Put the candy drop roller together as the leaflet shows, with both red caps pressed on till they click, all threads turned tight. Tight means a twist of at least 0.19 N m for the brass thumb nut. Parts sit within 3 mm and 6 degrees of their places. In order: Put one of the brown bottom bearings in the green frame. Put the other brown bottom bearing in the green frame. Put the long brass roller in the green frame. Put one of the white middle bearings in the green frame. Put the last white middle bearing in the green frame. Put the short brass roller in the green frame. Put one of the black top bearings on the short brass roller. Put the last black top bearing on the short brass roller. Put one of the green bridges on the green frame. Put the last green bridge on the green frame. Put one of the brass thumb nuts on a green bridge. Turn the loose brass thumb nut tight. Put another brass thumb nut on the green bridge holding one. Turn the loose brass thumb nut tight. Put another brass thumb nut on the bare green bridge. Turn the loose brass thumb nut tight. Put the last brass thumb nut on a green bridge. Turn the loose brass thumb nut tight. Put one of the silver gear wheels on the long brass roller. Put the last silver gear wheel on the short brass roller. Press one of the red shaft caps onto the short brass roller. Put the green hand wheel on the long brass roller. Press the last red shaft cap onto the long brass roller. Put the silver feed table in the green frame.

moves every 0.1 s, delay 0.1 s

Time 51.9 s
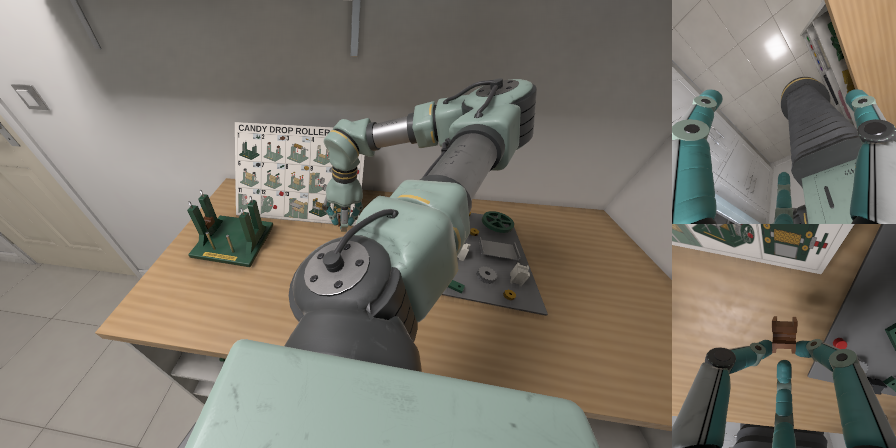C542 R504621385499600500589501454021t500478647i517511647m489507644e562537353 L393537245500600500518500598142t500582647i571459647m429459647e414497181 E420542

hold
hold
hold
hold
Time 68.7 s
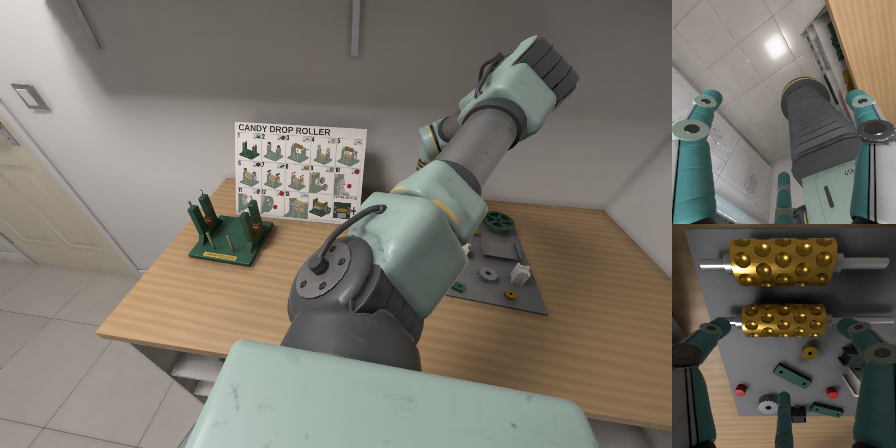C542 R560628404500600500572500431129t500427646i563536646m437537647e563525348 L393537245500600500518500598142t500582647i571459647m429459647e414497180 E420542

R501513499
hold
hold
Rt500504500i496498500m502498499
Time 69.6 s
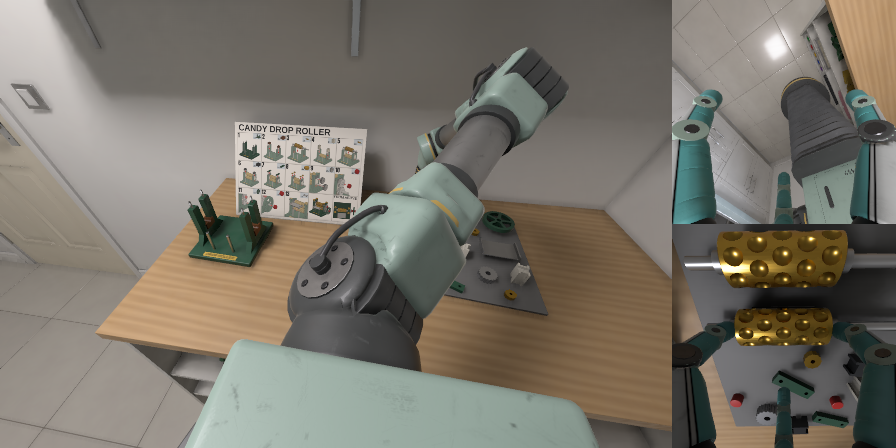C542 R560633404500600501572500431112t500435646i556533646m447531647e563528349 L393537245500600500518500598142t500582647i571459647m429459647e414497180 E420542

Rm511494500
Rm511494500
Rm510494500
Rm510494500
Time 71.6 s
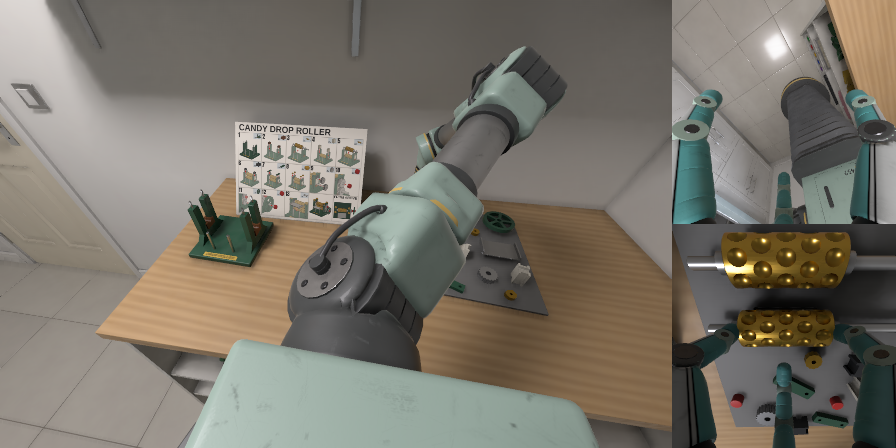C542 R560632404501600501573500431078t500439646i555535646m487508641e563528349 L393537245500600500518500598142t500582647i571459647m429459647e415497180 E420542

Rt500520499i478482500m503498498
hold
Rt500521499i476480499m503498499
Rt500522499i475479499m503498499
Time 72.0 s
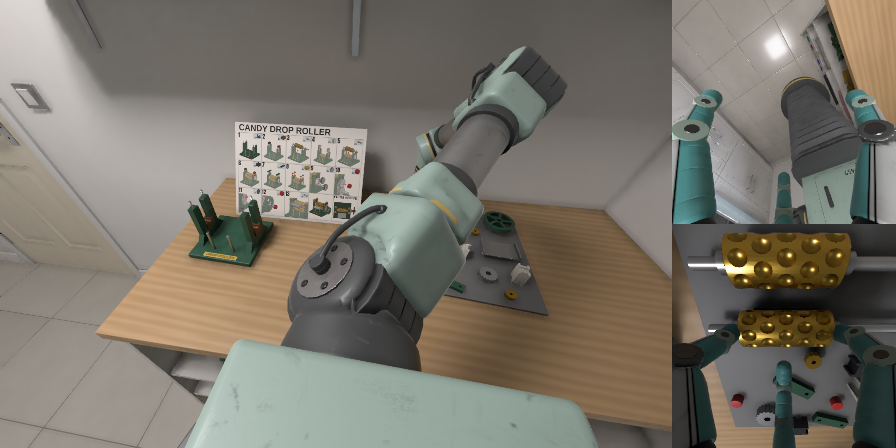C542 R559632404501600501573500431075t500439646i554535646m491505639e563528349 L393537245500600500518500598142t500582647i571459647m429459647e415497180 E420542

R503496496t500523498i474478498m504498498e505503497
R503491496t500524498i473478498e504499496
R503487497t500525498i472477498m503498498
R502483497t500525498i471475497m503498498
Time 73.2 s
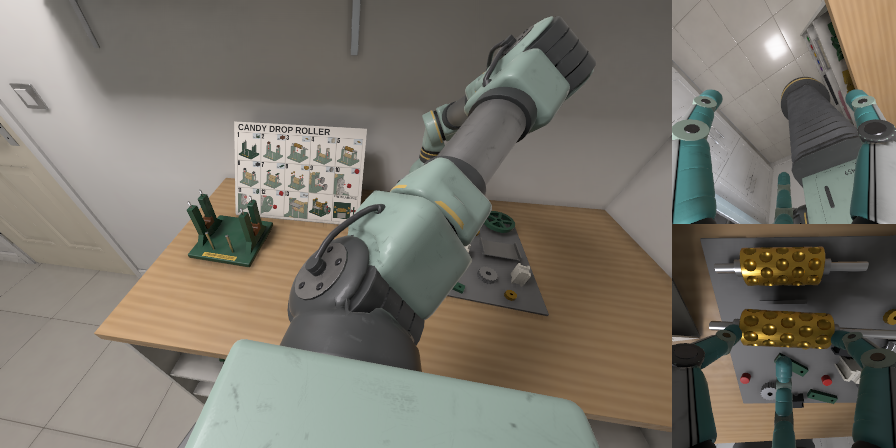C542 R560618403500600500572500431066t500441646i549539647m498501634e563519344 L393537245500600500517500598142t500582647i571459647m429459647e414497179 E420542

Ri477463495
R501494499
hold
hold
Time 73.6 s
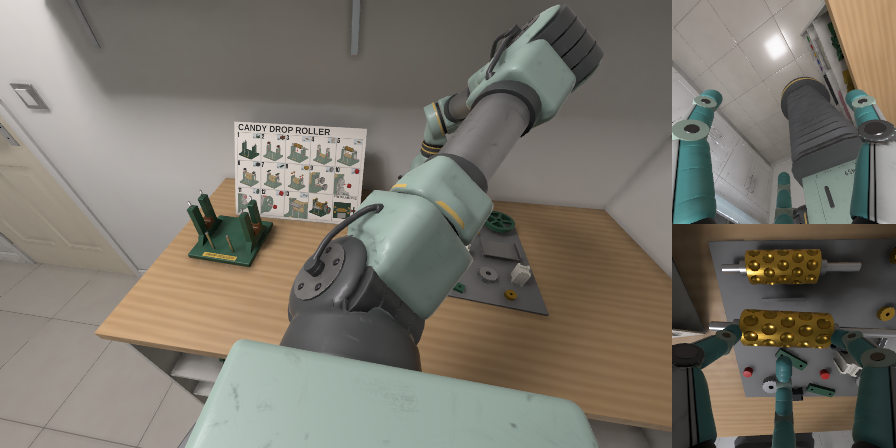C542 R559615403500600499572500431067t500441646i550538647m498501635e563517343 L393537245500600500518500598142t500582647i571459647m429459647e414497179 E420542

R493484497i477463495m501499500
R484475496
R465469494502499500500
R449471492
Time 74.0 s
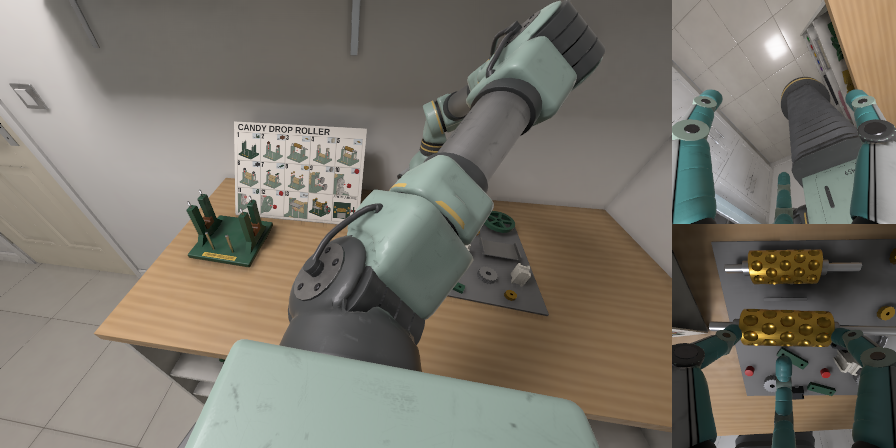C542 R557613403500600499572500431067t500441646i551537647m499501636e562515343 L393537245500600500518500598142t500582647i571459647m429459647e414497179 E420542

R436475491502498500500
R431478490e474479507
R431480490502498499500t499528497i477463494
R431480490
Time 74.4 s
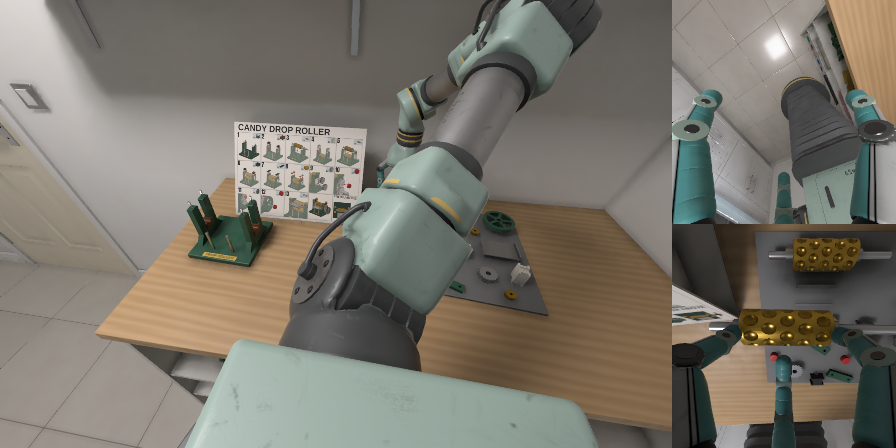C542 R540606401500600500573500432066t500441646i552537647m499500635e555507343 L393537245500600500518500598142t500582647i571459647m429459647e414497180 E420542

R431480490502498500500
R431480490502498500500
R430480489
R431480489502498500500
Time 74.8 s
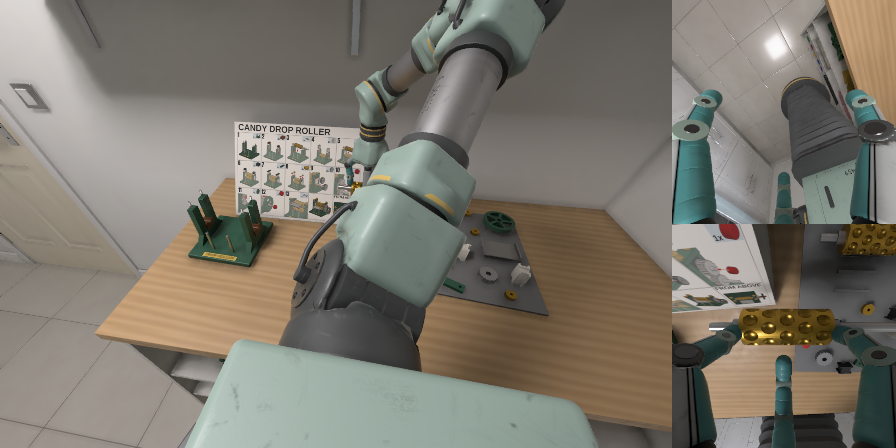C542 R517602398500600501574500433067t500441646i553536647m499500635e545502346 L393537245500600500518500598142t500582647i571459647m429459647e414497179 E420542

R430479489
R431480489502498500500
R430479490
R431480490502498500500
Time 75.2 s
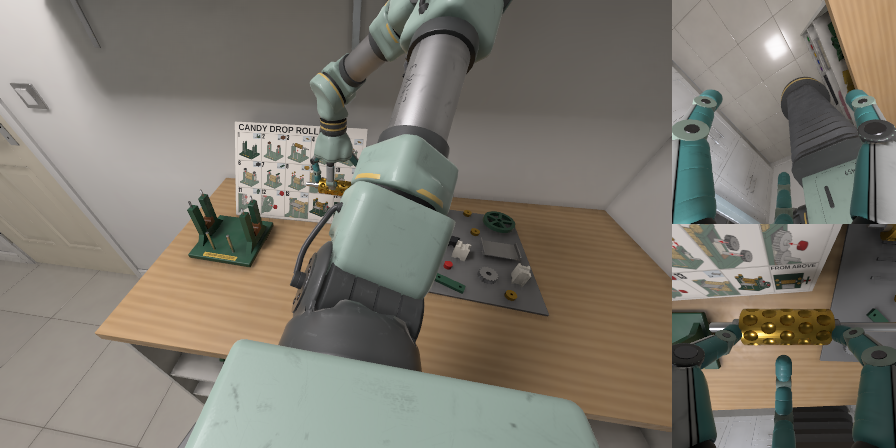C542 R495597395501600502576500435067t500441646i553536647m499500635e534498349 L393537245500600500518500598142t500582647i571459647m429459647e415497179 E420542

R430479490
R430480490502498500500t499528497i476463495
R430479489
R430479489502498500500
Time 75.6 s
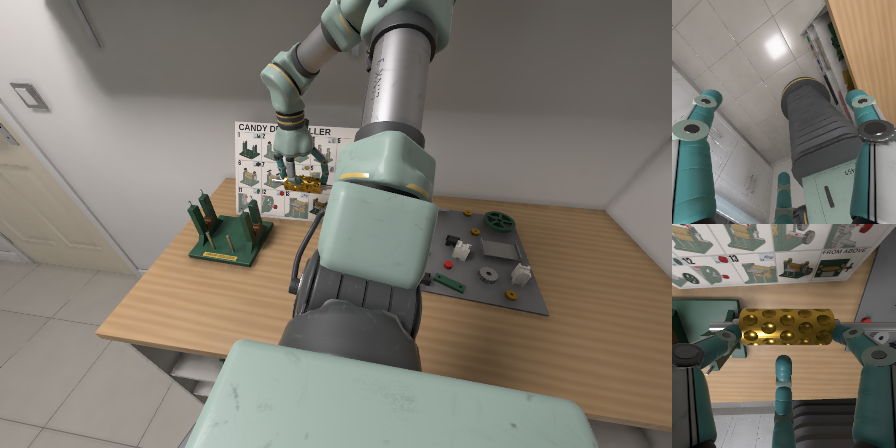C542 R470592392501600502577500436067t500441646i554536647m499500635e516497353 L393537245500600500518500598142t500582647i571459647m429459647e415497179 E420542

R430479489
R430479489502498501500
R431479489502498501500
R431480489
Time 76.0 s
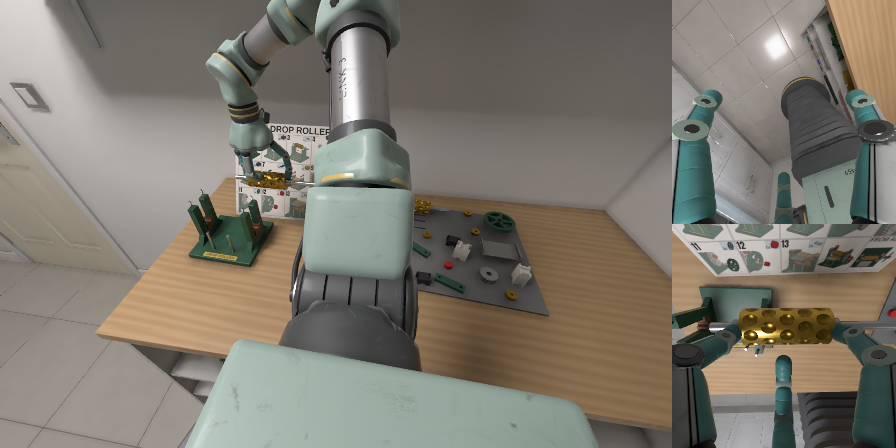C542 R450588390502600503578500437067t500441646i554535647m499500635e504497354 L394537245500600500518500598142t500582647i571459647m429459647e415497179 E420542

R432487489502498500500
R436497490502498500500
R453510491
R472518494
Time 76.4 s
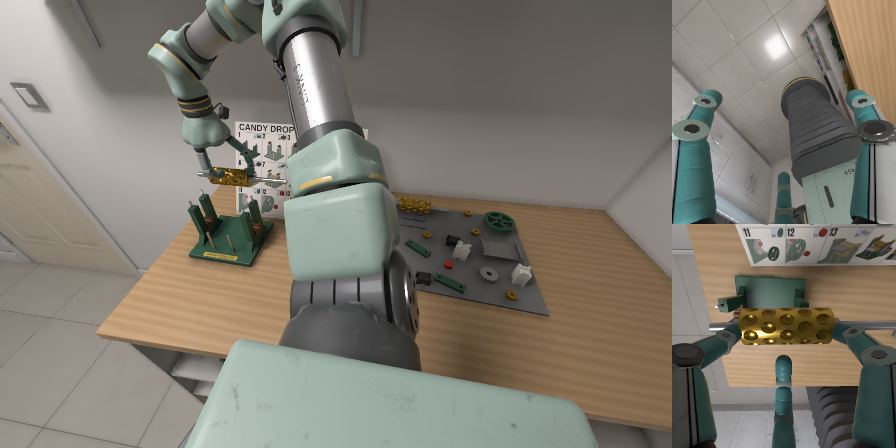C542 R428585387502600503579501439067t500441646i554535647m499500635e486499353 L394537245500600500518500598142t500582647i571459647m429459647e415497179 E420542

R489515497
hold
R502498499
hold
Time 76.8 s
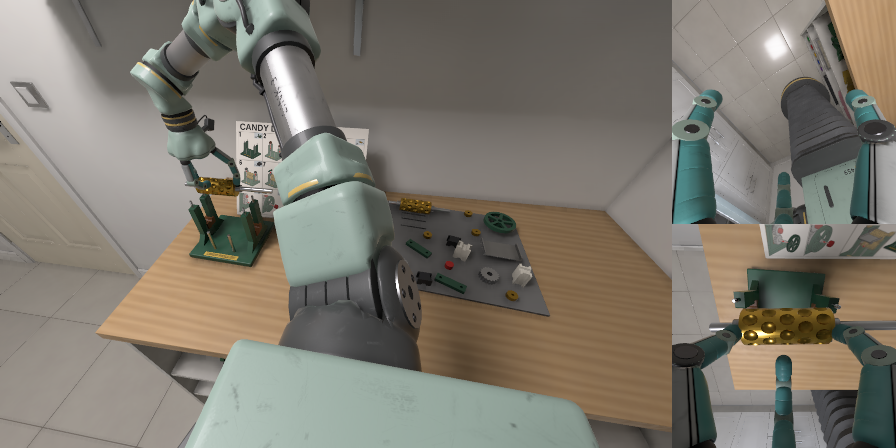C542 R421592386501600503580501439067t500441646i555535647m499500635e479503354 L394537245500600500518500598142t500582647i571459647m429459647e416497179 E420542

hold
R501494497503500500500
hold
hold
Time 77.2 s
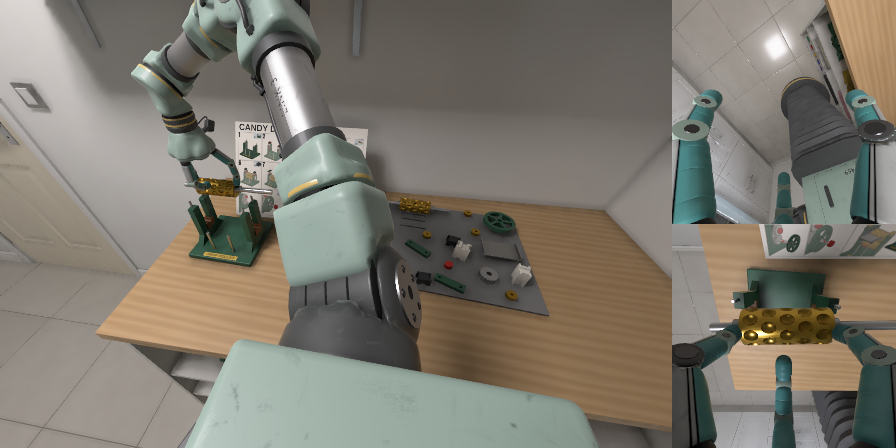C542 R420592386501600503580501439067t500441646i555535647m499500635e478503354 L394537245500600500518500598142t500582647i571459647m429459647e415497179 E420542

R502493498502500499500
hold
hold
hold
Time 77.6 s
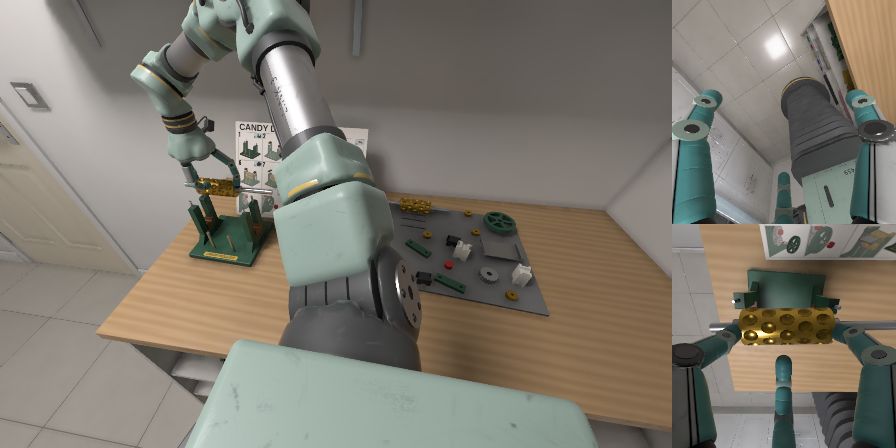C542 R421592386501600504580502439067t500441646i555535647m499500635e478503354 L394537245500600500518500598142t500582647i571459647m429459647e415497179 E420542

R500505496502504499500
R499516495501507498500
R499528494501507498500
R500534496
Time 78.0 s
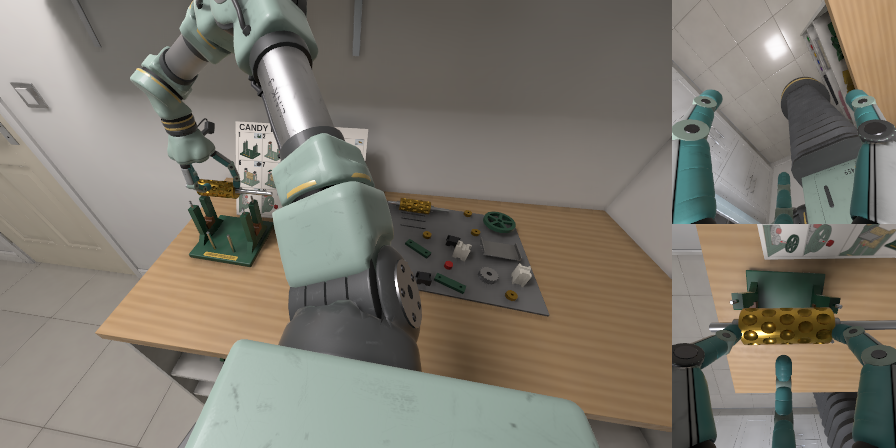C542 R420594386502600505578501437067t500441646i555535647m499500635e477504354 L394537245500600500518500598142t500582647i571459647m429459647e415497179 E420542

R501536497
R502536498
R502533498
R502528498
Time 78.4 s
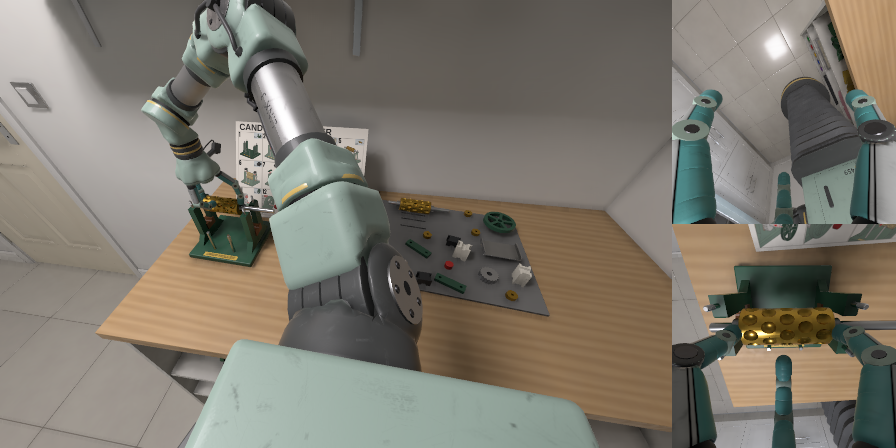C542 R420607385503600504575500434067t500441646i555535647m499500635e473510356 L394537245500600500518500598142t500582647i571459647m429459647e416497179 E420542

R502518497
hold
hold
hold
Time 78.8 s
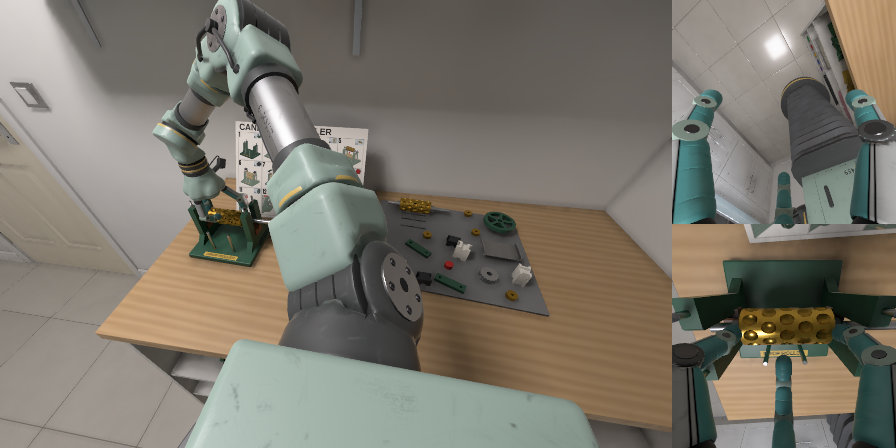C542 R420617385503600504575500434067t500441646i555535647m499500635e471515358 L394537245500600500518500598142t500582647i571459647m429459647e416497179 E420542

hold
hold
R501493499
hold
hold
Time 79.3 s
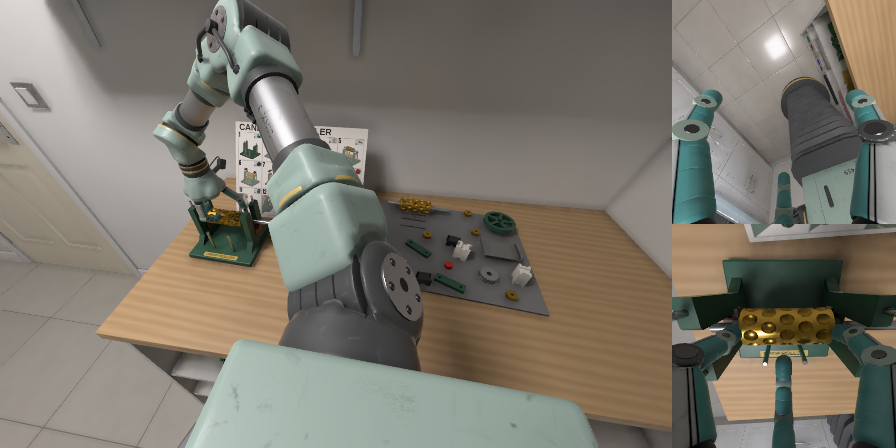C542 R420617385503600504575500434067t500441646i555535647m499500635e471515358 L394537245500600500518500598142t500582647i571459647m429459647e416497179 E420542

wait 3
R502493497
R502492496
hold
hold
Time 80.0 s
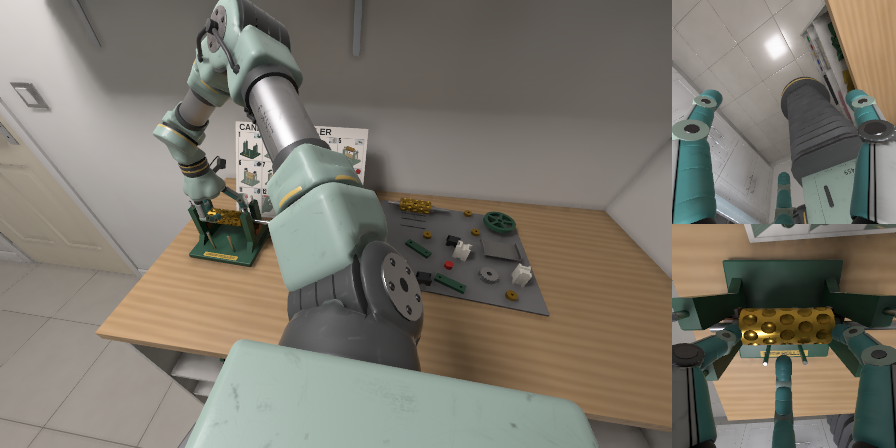C542 R420617385503600504575500434067t500441646i555535647m499500635e471515358 L394537245500600500518500598142t500582647i571459647m429459647e416497179 E420542

hold
hold
R501498499501500496500
R501503499500500494500
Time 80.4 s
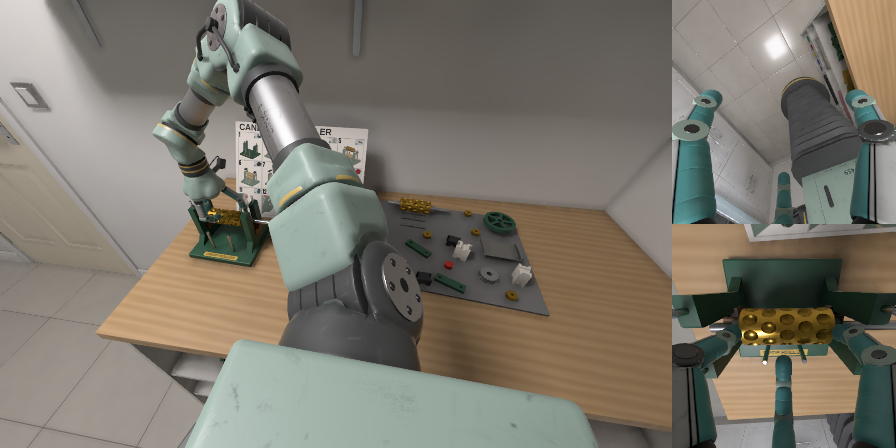C542 R420616384503600504575500434067t500441646i555535647m499500635e471514358 L394537245500600500518500598142t500582647i571459647m429459647e416497179 E420542

R501505498500500494500
R500505498
R500502498
R500500498
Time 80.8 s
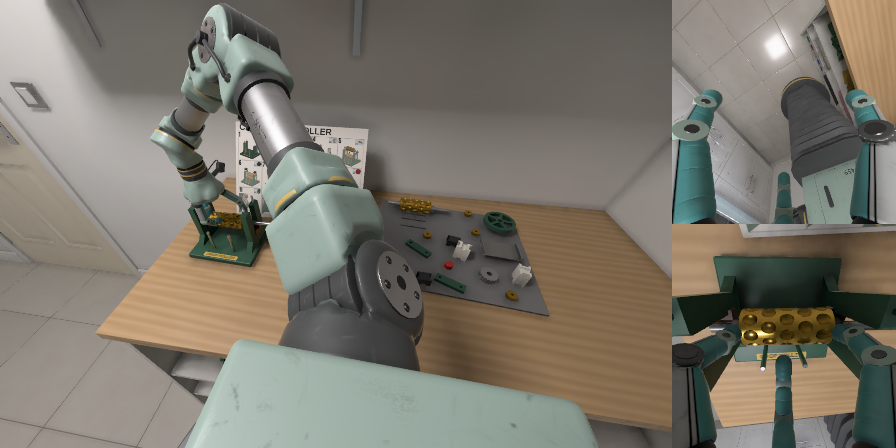C542 R420620384509600502575495434067t500441646i555535647m499500635e467517357 L394537245500600500518500598142t500582647i571459647m429459647e416497179 E420542

R499497498
R498495498
R498494499502500501500
R499494499502500502500
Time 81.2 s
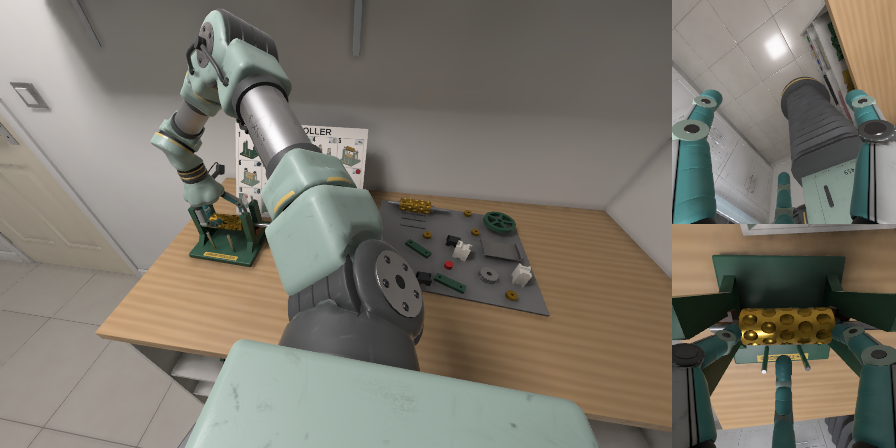C542 R419621385508600502575495434067t500441646i555535647m499500635e466519357 L394537245500600500518500598142t500582647i571459647m429459647e415497179 E420542

R501495498502500504500
R503495498502500504500
R504495498502500504500
R504495498
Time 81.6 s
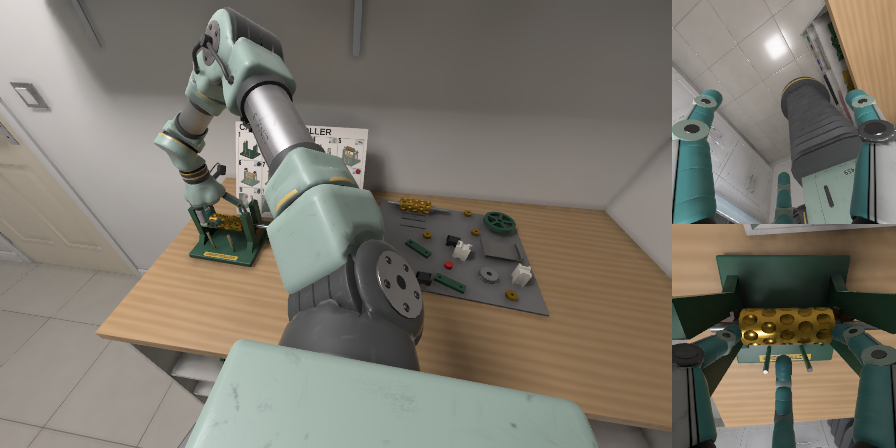C542 R419621385504600503575499434067t500441646i555535647m499500635e468518358 L394537245500600500518500598142t500582647i571459647m429459647e416497179 E420542

R503496498
R503497497
R502497497502500499500
hold
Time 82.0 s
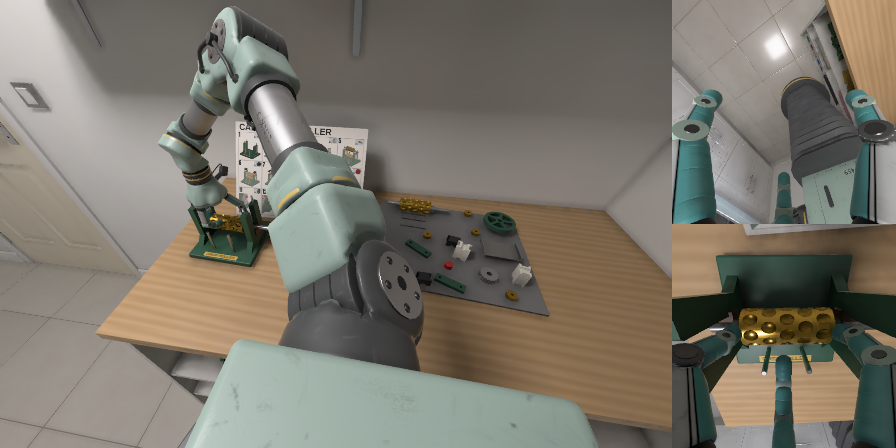C542 R420622385503600503575500434068t500441646i555535647m499500635e469518359 L394537245500600500518500598142t500582647i571459647m429459647e416497179 E420542

Rt499529497i475465494
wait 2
R502498498500500500500t499515500i485482500
Rt500499500i500500501
Rt500498500i501500500m499501500
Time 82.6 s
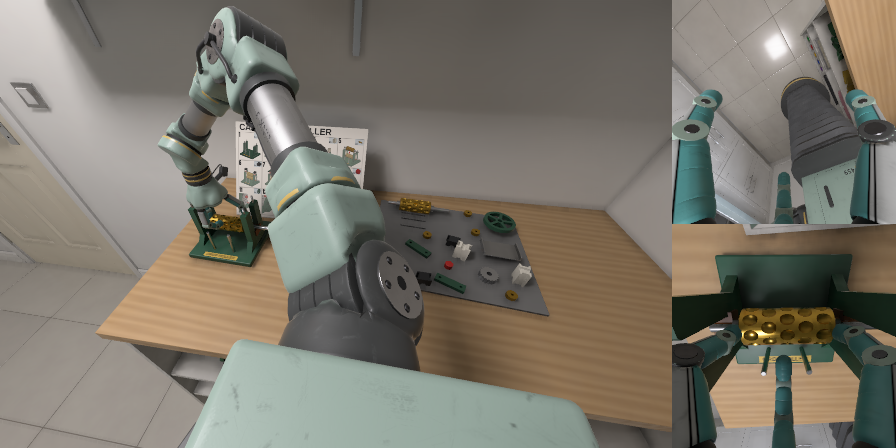C542 R420622385503600504575500434068t500441646i555536647m499500635e469518359 L394537245500600500518500598142t500582647i571459647m429459647e416497179 E420542

R502498499t500497500i502501501m497502501
Rt500497500i503501500m496502501
Rt500494500i507503500m486508505
Rt500488500i512504500m467519510
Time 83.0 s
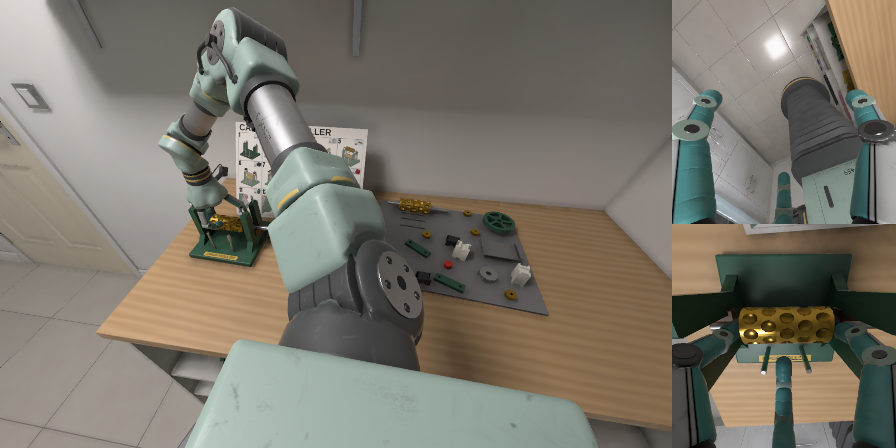C542 R420622385503600504575500434074t500437646i558537647m497502636e469518360 L394537245500600500518500598142t500582647i571459647m429459647e415497180 E420542

Rt500489500m459524510
Rt500494500i507501499m457525506
Rt500499500i505500499m470518501
hold
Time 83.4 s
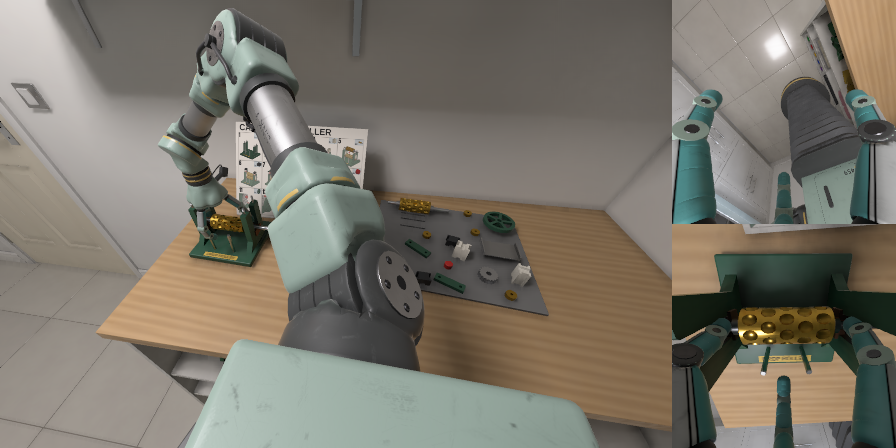C542 R420622385503600504575500434118t500427647i568542648m458524648e469519360 L394537245500600500518500598142t500582647i571459647m429459647e415497180 E420542

Ri505499499m493504499
R501498499t500501499i505499498m497502499
R501498497t500503500i497495499
R501493497i493493499
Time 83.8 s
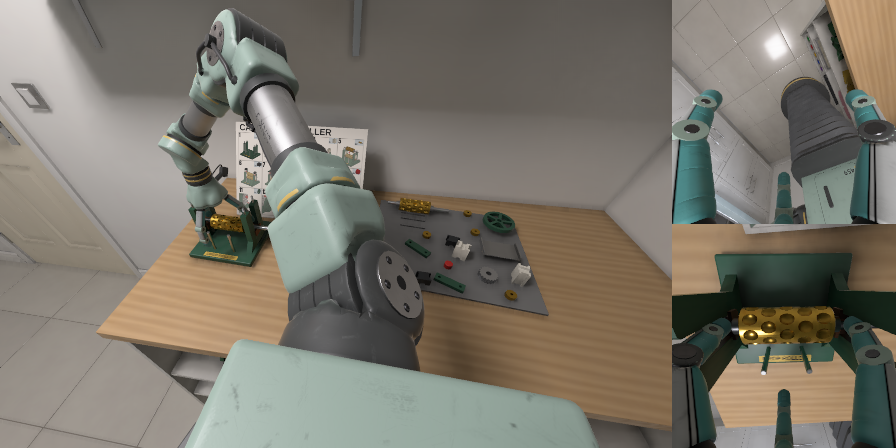C542 R420622385503600504575500434131t500428647i568542648m441534647e469519360 L394537245500600500518500598142t500582647i571459647m429459647e415497180 E420542

R501483497t500501500i496496500
R501471498t500506501i496498503m508495502
R501462498t500513501i489494504m517490502
R501456498t500499500i499499500m501499501
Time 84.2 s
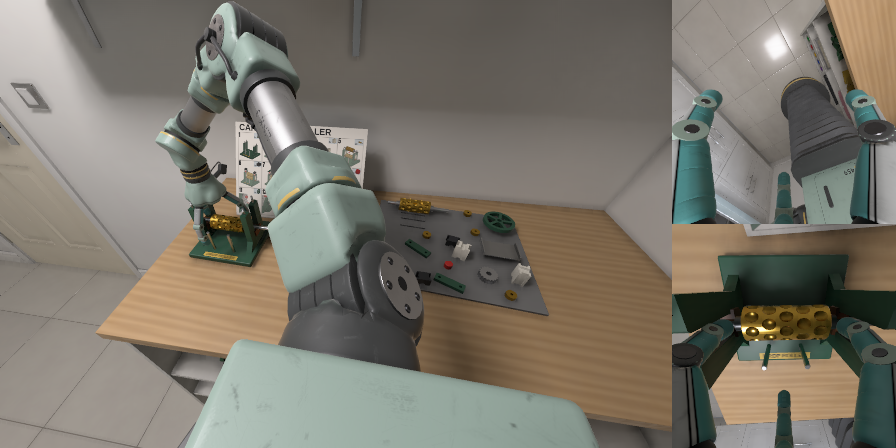C542 R420619384503600504575500434124t500431647i563536648m441534647e469516359 L394537245500600500518500598142t500582647i571459647m429459647e415497180 E420542

R501454498t500502501i491495500m505497501
R502456498t500492499i503502497m489506498
R501461498t500496499
R501470499
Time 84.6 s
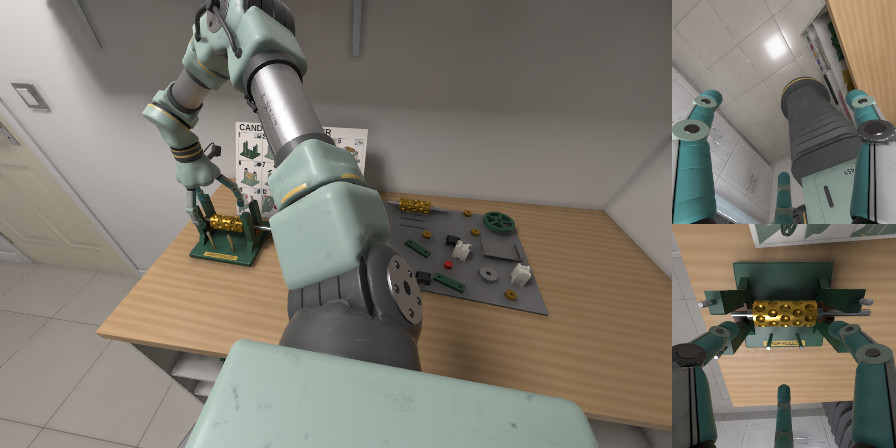C542 R419605384503600504575501434111t500435648i556532649m448530648e473509356 L394537245500600500518500598142t500582647i571459647m429459647e415497180 E420542

R501482499
hold
hold
hold
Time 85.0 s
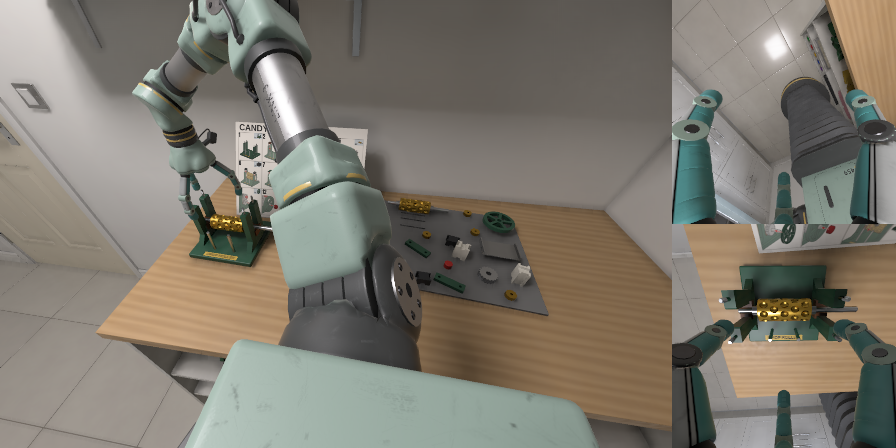C542 R419598385503600504575500434122t500431647i560535647m440534646e475505355 L394537245500600500518500598142t500582647i571459647m429459647e415497180 E420542

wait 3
R501499498
hold
hold
R505487499
R511476499500501500500t500506500i497499499m504498500
R530473498500509501500t500514500i491495499m511494500
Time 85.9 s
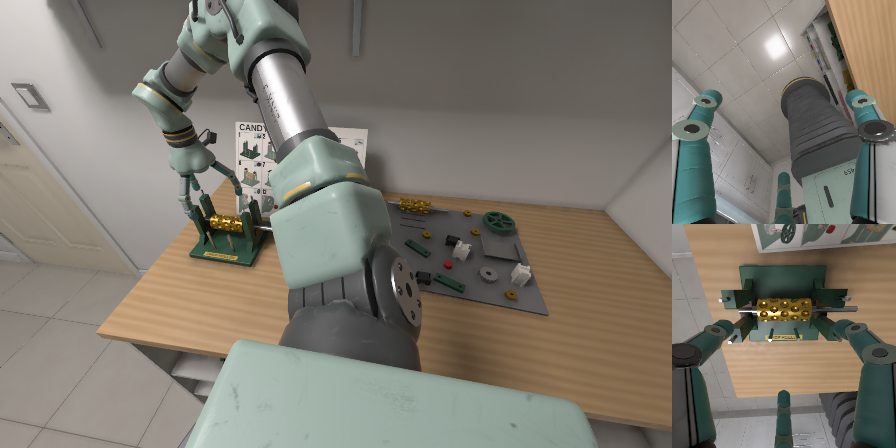C542 R420598384503600504575500434123t500431647i560535647m440534646e475505355 L394537245500600500518500598142t500582647i571459647m429459647e415497180 E420542

R549481496500517501500i490494500m511494500
R565494496500523501500i489494500m511494500
R572504496500525501500t500503500i489494500m511494500
R573511497500525501500t500502500i490494500m511494500
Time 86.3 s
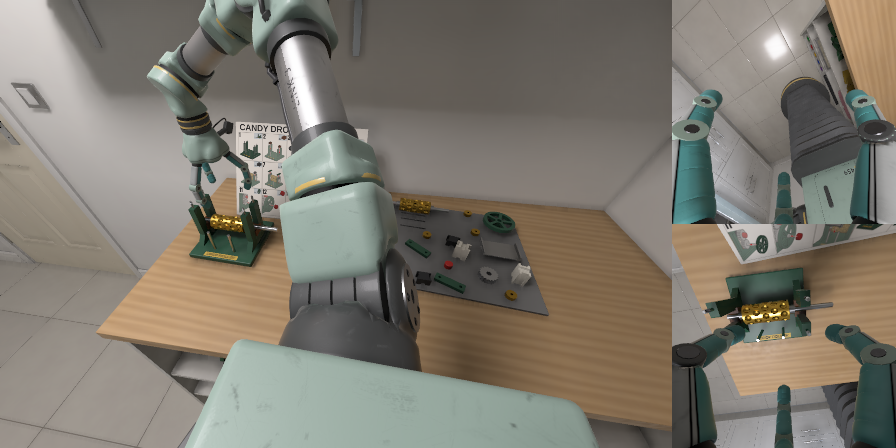C542 R432591384502600503565501424098t500444647i550529647m451528646e487499354 L394537245501600500518500598142t500582647i571459647m429459647e415497180 E420542

R573514496500525500500t500505500i490494500m511494500
R572514496500525500500t500507500i490494500m510494500
R573514495500525500500t500509500i490494500m510494500
R573513496501525500500t500511500i490494500m510494500
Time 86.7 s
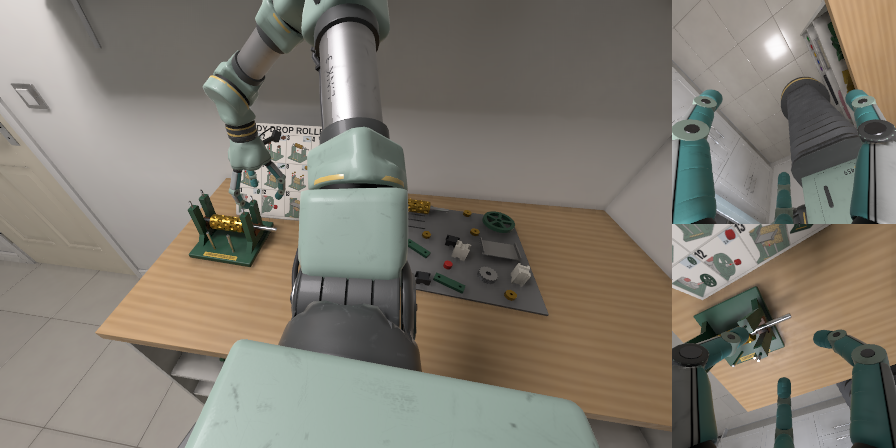C542 R457596383502600503538502408073t500450647i536521647m465520646e507494353 L394537245500600500518500598142t500582647i571459647m429459647e415497180 E420542

R574513495500524500500t500512500i490494500m510494500
R573513496500524500500t500512500i495497500m504498500
R573514496500524501500t500512500i496497500m504498500
R573514496500525501500t500502499i497498499m503498499
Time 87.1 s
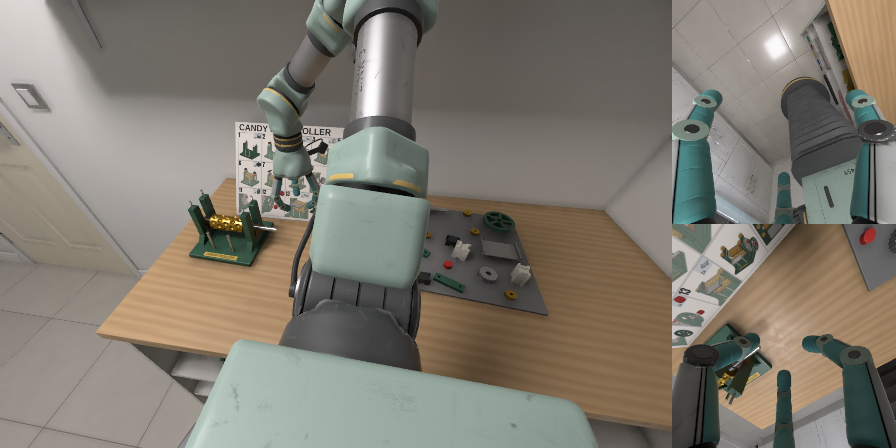C542 R478601383502600502515502401050t500463647i527516647m474515646e517492350 L394537245501600500518500598142t500582647i571459647m429459647e415497180 E420542

R573514496500525500500t500505498i489494497m511494497
R573513496500525500500t500501500i499499500m501499500
R573513496500525500500t500509499i493496498m506496498
R573513496500525500500t500500501i503502502m496502502
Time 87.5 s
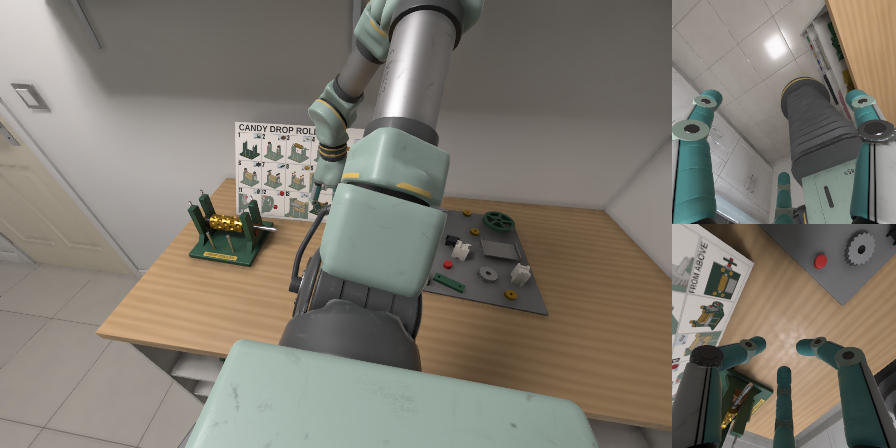C542 R501606382501600502488502401035t500469646i521512645m481511645e529492346 L393537245500600500518500598142t500582647i571459647m429459647e415497180 E420542

R573514496500525500500t500501500i499499500m501500500
R573514496500524500500t500500501i504502502m496503502e536511491
R573514496500524500500m497502501e537514491
R573514496500524500500e538516490
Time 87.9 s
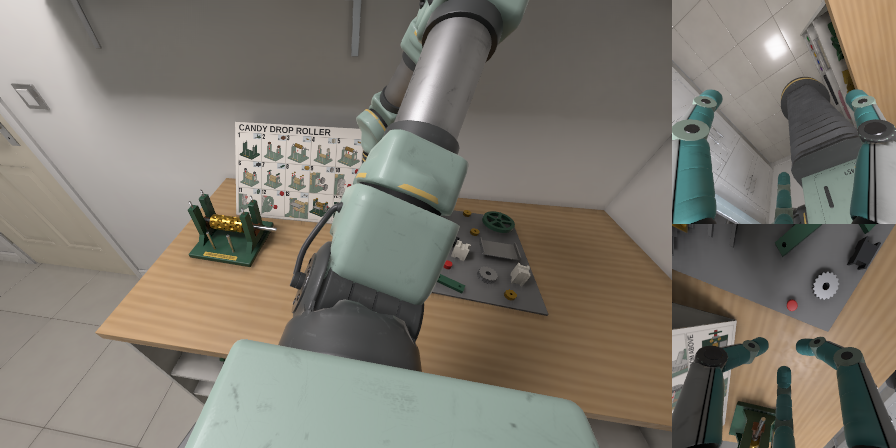C542 R524611381501600501461501408035t500472646i521512646m479512646e540494343 L393537245500600500518500598142t500582647i571459647m429459647e414497180 E420542

R573513496500525500500i501501500
R573513496500525500500
R573513496500525500500
R573514496500525500500
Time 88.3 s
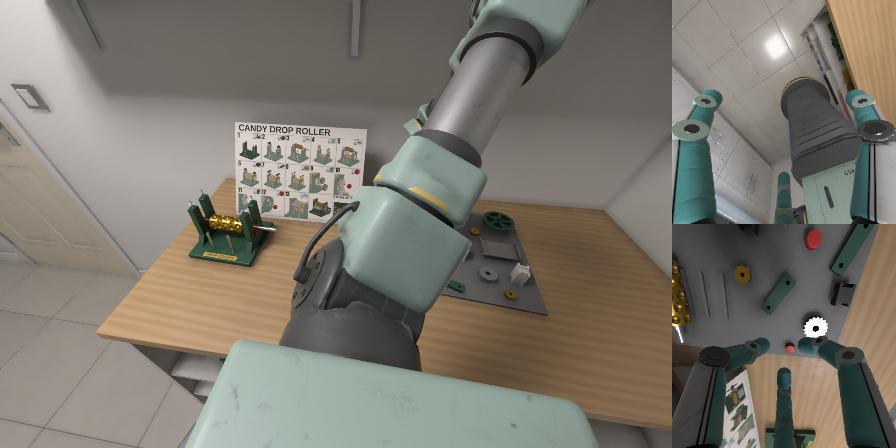C542 R547615381500600501437501422038t500473647i524513647m477514647e553499339 L393537245500600500518500598142t500582647i571459647m429459647e414497180 E420542

R572514496500524500500
R566513496500522500500
R557511496500519499500
R542507497500514499500e518518495
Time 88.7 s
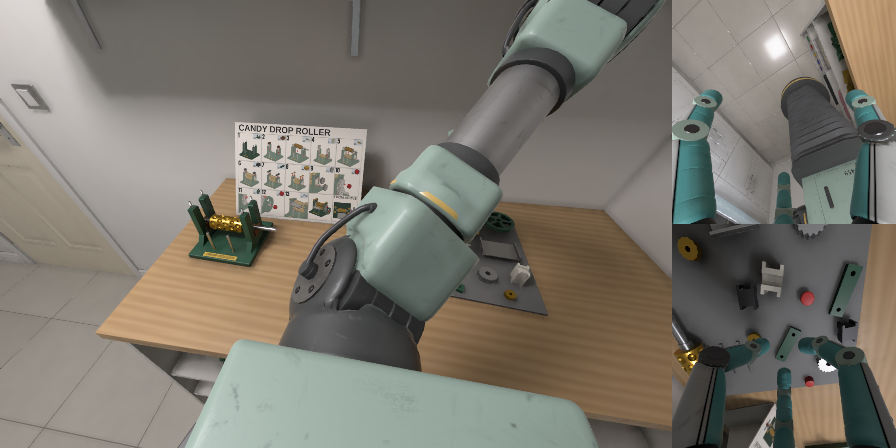C542 R572621380500600500417500444038t500473647i524514647m477514647e566509334 L393537245500600500518500598142t500582647i571459647m429459647e414497181 E420542

R528504498500509499500
R515501498500505500500
R507500498
hold
